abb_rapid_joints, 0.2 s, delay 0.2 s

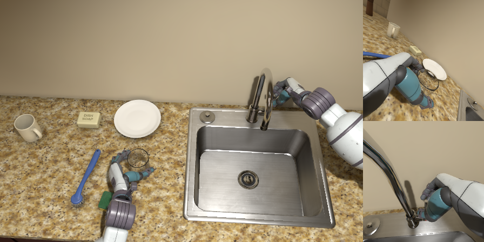R joints -9 83 53 96 63 -58 80, 695 -764 137, 52 26 -82, 45 -89 0, 30, tips 21 32 153, 30 83 155, 6 83 154. L joints 82 13 -49 96 25 -54 95, 856 -210 65, 19 -86 -48, -98 -22 0, 94, tips 21 0 154, 30 -115 155, 6 -115 154. Torso joints 363. Camera 272 66 1202, 44 -37 -81, -66 -75 -1
T_ROB_R: MoveAbsJ [-9.2,82.8,52.9,95.6,62.9,-57.5,79.6], vmax, fine, tool0;
T_ROB_R: g_MoveTo 30.3;
T_ROB_R: Set_thumb [21.4,32.3,153.0];
T_ROB_R: Set_index [29.7,83.1,154.6];
T_ROB_R: Set_middle [6.0,83.0,154.3];
T_ROB_L: MoveAbsJ [82.2,12.8,-48.8,95.9,24.8,-54.0,95.2], vmax, fine, tool0;
T_ROB_L: g_MoveTo 94.4;
T_ROB_L: Set_thumb [21.5,-0.2,153.6];
T_ROB_L: Set_index [29.7,-114.8,154.9];
T_ROB_L: Set_middle [5.9,-115.3,154.4];
Set_torso [363.3];

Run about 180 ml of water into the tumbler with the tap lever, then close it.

T_ROB_R: g_MoveTo 30.5;
T_ROB_R: Set_thumb [21.5,32.3,153.0];
T_ROB_R: Set_index [29.7,83.8,154.8];
T_ROB_R: Set_middle [6.0,83.2,154.3];
T_ROB_L: g_MoveTo 82.9;
T_ROB_L: Set_thumb [21.6,-5.2,153.6];
T_ROB_L: Set_index [29.7,-108.3,154.8];
T_ROB_L: Set_middle [6.0,-106.6,154.4];
